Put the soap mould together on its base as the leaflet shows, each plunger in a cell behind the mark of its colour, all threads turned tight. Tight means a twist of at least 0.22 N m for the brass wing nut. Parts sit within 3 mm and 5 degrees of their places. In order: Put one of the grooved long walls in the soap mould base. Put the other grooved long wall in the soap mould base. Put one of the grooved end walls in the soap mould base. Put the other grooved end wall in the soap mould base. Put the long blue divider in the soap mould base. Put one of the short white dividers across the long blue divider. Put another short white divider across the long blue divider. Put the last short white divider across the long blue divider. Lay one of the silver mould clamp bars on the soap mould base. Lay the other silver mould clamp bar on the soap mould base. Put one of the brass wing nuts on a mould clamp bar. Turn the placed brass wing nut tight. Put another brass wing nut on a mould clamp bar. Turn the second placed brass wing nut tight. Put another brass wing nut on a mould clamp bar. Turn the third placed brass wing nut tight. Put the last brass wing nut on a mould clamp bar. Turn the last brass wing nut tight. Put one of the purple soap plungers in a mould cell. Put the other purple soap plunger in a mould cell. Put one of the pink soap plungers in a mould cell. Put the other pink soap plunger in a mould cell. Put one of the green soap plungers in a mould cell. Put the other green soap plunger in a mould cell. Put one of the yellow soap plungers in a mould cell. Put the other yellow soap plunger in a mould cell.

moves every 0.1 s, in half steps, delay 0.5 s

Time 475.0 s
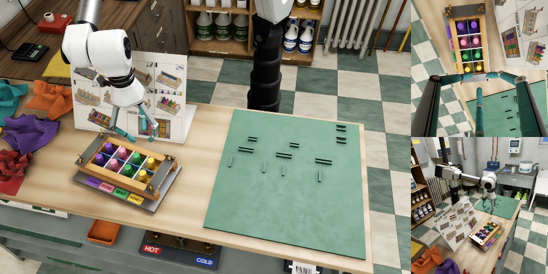C550 R441677405502600501588497547040t500474699i523513699m477513699e432591494

hold
hold
hold
hold
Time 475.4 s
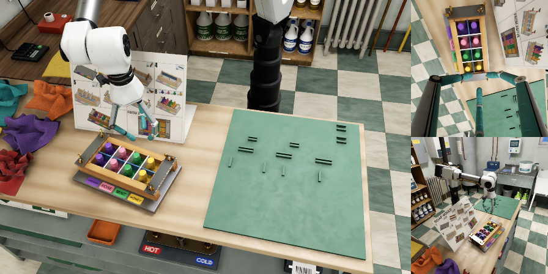C550 R441676405503600501588497547040t500474699i523513699m477513699e432590494

hold
hold
hold
hold
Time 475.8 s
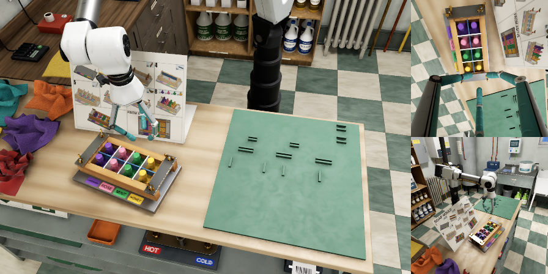C550 R441676405503600501588497547040t500474699i523513699m477513699e432590494

hold
